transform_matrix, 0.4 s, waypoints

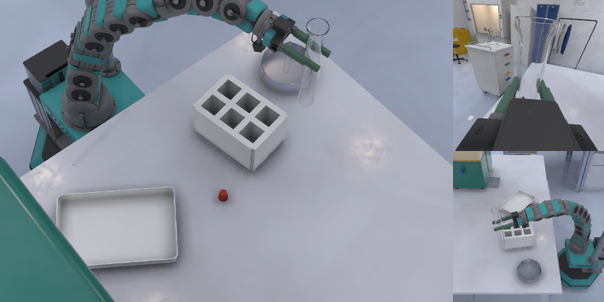R 700 341 1081, 94 28 -17, 29 -96 1, 41. Camera 1335 -492 2391, -38 33 -86, 64 77 1
matrix: 0.158 0.289 0.944 0.700 0.053 -0.957 0.284 0.341 0.986 0.005 -0.167 1.081; gripper: 0.041

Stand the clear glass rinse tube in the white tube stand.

matrix: 0.176 0.104 0.979 0.645 0.019 -0.995 0.103 0.269 0.984 0.001 -0.177 1.109; gripper: 0.033
